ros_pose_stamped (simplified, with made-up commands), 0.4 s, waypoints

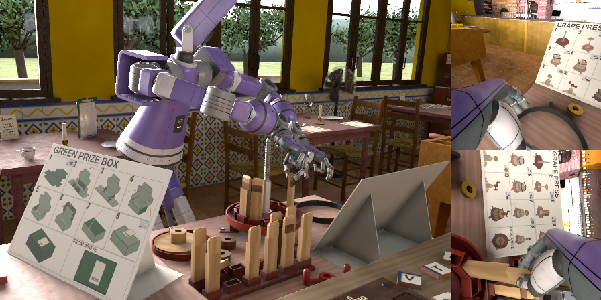R 547 -16 207, 13 -68 -72, 99 17 2, 2, tips 15 37 124, 24 53 125, 6 54 125, -10 36 60. L 502 299 133, 29 -50 -82, -87 -50 0, 68, tips 15 -5 125, 24 -88 125, 6 -88 125, -10 -41 65. Base. Camera 1192 -1328 616, -56 80 -22, 82 58 3
right_pose: {position: {x: 0.5471, y: -0.0163, z: 0.2066}, orientation: {x: 0.600, y: 0.706, z: -0.236, w: 0.293}}
right_gripper: {position: 0.0021}
right_thumb: {thumb_x: 0.0153, thumb_y: 0.0366, thumb_z: 0.1239}
right_index: {index_x: 0.0244, index_y: 0.0535, index_z: 0.1249}
right_middle: {middle_x: 0.0064, middle_y: 0.0539, middle_z: 0.1247}
right_ring: {ring_x: -0.0097, ring_y: 0.0362, ring_z: 0.0599}
left_pose: {position: {x: 0.5021, y: 0.2986, z: 0.1331}, orientation: {x: 0.826, y: -0.477, z: 0.261, w: 0.152}}
left_gripper: {position: 0.0683}
left_thumb: {thumb_x: 0.0147, thumb_y: -0.0050, thumb_z: 0.1246}
left_index: {index_x: 0.0240, index_y: -0.0883, index_z: 0.1255}
left_middle: {middle_x: 0.0060, middle_y: -0.0883, middle_z: 0.1253}
left_ring: {ring_x: -0.0100, ring_y: -0.0407, ring_z: 0.0654}
base: {forward: 0.0000, left: 0.0000, turn_left: 0.000}

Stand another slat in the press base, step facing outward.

right_pose: {position: {x: 0.5470, y: -0.0163, z: 0.1974}, orientation: {x: 0.600, y: 0.706, z: -0.236, w: 0.293}}
right_gripper: {position: 0.0000}
right_thumb: {thumb_x: 0.0210, thumb_y: 0.0759, thumb_z: 0.1011}
right_index: {index_x: 0.0194, index_y: 0.0341, index_z: 0.1147}
right_middle: {middle_x: 0.0045, middle_y: 0.0355, middle_z: 0.1133}
right_ring: {ring_x: -0.0097, ring_y: 0.0362, ring_z: 0.0598}
left_pose: {position: {x: 0.5021, y: 0.2986, z: 0.1333}, orientation: {x: 0.825, y: -0.477, z: 0.261, w: 0.152}}
left_gripper: {position: 0.0684}
left_thumb: {thumb_x: 0.0148, thumb_y: -0.0046, thumb_z: 0.1246}
left_index: {index_x: 0.0240, index_y: -0.0884, index_z: 0.1255}
left_middle: {middle_x: 0.0060, middle_y: -0.0888, middle_z: 0.1253}
left_ring: {ring_x: -0.0100, ring_y: -0.0408, ring_z: 0.0651}
